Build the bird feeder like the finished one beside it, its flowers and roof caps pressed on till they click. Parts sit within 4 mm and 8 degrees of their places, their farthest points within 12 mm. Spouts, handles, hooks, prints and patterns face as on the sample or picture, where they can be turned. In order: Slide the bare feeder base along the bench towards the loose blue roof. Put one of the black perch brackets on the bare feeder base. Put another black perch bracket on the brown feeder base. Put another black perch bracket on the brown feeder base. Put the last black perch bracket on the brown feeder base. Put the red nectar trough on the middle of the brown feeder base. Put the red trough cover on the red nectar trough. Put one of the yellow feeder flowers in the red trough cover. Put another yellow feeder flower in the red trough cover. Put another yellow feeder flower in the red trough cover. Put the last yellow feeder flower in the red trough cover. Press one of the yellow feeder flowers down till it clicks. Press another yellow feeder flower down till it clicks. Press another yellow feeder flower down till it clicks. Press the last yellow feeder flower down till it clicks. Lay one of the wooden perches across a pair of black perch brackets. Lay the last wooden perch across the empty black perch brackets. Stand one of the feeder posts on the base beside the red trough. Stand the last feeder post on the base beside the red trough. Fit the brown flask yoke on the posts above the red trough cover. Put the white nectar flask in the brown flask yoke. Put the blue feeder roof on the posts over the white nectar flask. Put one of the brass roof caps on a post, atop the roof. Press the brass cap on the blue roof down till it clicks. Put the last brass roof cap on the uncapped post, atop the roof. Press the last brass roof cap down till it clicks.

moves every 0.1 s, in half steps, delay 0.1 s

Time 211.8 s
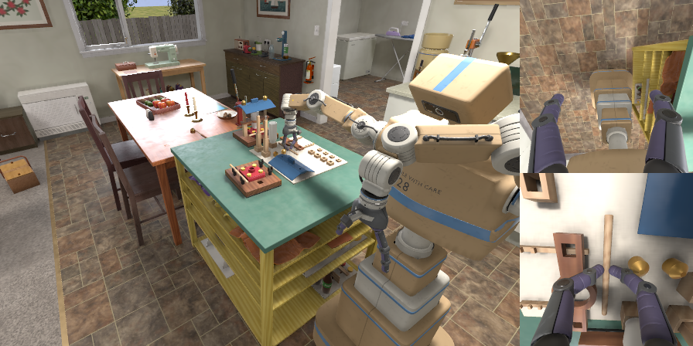C532 R540690613501600501416502446006t500489646i500511646e568605564 L562642380500600500447500585126t500575646i500426647e621564369

R530498456
R532498450
R536498447
R537498446
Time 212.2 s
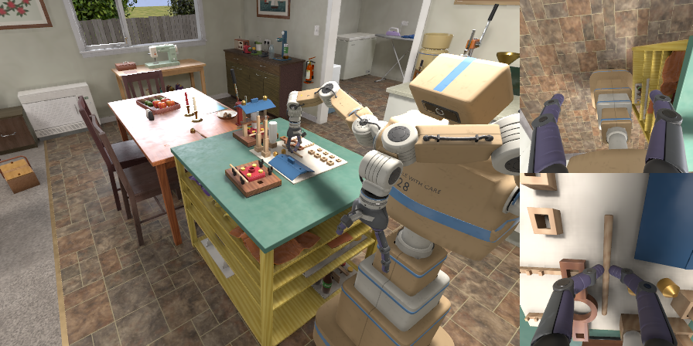C532 R545689605501600502416502446006t500489646i500511646e582598568 L562641380500600500447500585126t500575646i500426647e621564369

R537498444
R537498444
R537498446
R535498445e544502502
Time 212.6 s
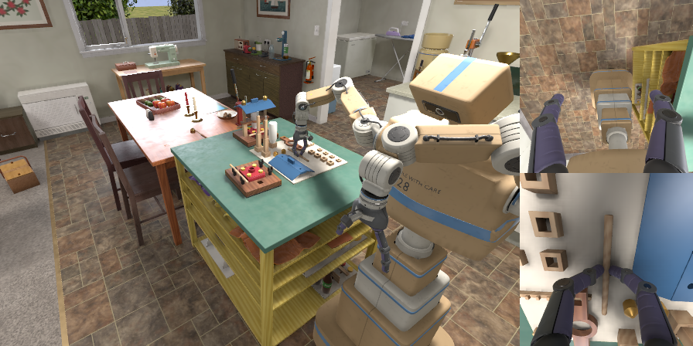C532 R552689594501600502416502446006t500489646i500511646e595595569 L562642380500600500447500585126t500575646i500426647e621564370

R534498447
R536498447
R537498446
R535498445
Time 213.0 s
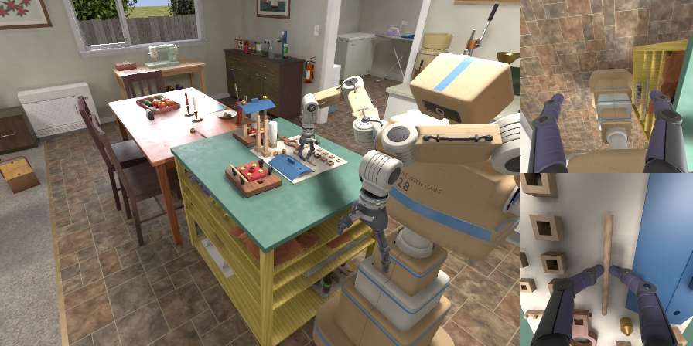C532 R560689583501600502416502446006t500489646i500511646e605594569 L562642380500600500447500585126t500575646i500426647e621564370

R537498446
R536498447
R536498447
R534498447
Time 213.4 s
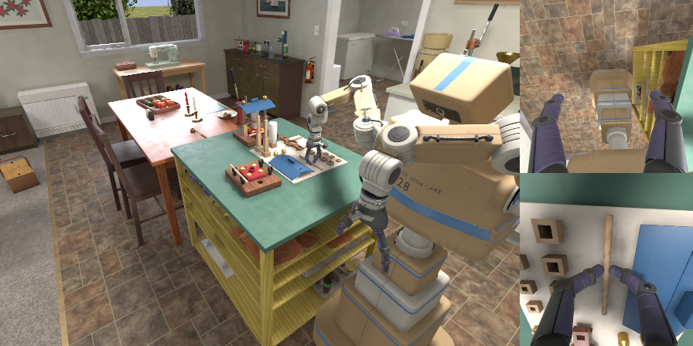C532 R567689572501600502416502446006t500489646i500511646e613593568 L562642380500600500447500585126t500575646i500426647e621564370

R535500445
R532500450e521504495
R530498456e519506497
R524498466
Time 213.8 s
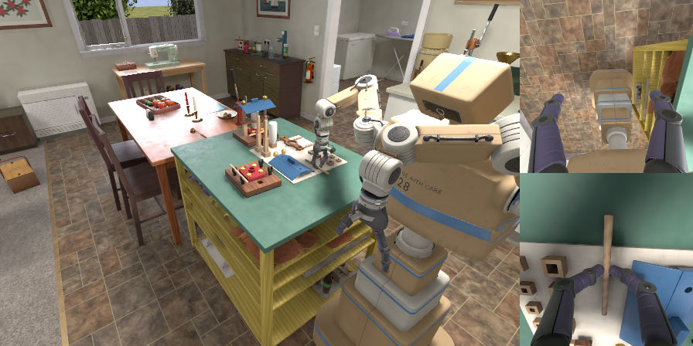C532 R573690561501600502416502446006t500489646i500511646e619593566 L562642380500600500447500585126t500575646i500426647e621564370

R518498477
R513498484
R509498488
hold
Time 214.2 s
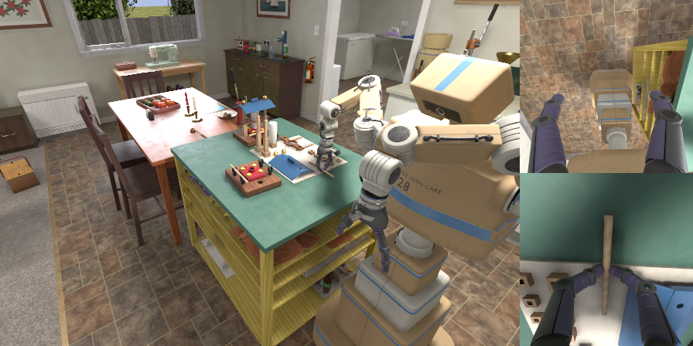C532 R577689555501600501416502446006t500489646i500511646e621593566 L562642380500600500447500585126t500575646i500426647e621564370

hold
Rt500504498
Rt500502499i500498499
Rt500499500i500501500
